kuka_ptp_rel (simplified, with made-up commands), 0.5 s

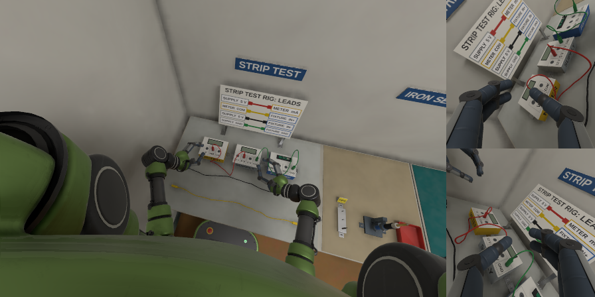R joints 9 -17 96 60 -82 -36, 456 -75 212, 72 68 -14, 59 -50 64, 27, tips 0 -23 145, 12 22 147, -12 22 147. L joints 29 -18 108 40 -94 -32, 451 223 213, 81 -43 -40, -57 -40 -72, 28, tips 0 23 146, 12 -22 147, -12 -22 146. Torso joints 769. Base. Camera 93 17 1005, 44 12 -89, 26 -97 0

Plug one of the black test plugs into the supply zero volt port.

R: PTP_REL {A1 4.44, A2 2.11, A3 8.97, A4 -32.79, A5 -16.55, A6 9.51}
R: GRIP(27.4)
L: PTP_REL {A1 -4.90, A2 3.19, A3 1.38, A4 -24.47, A5 -9.73, A6 6.17}
L: GRIP(27.2)
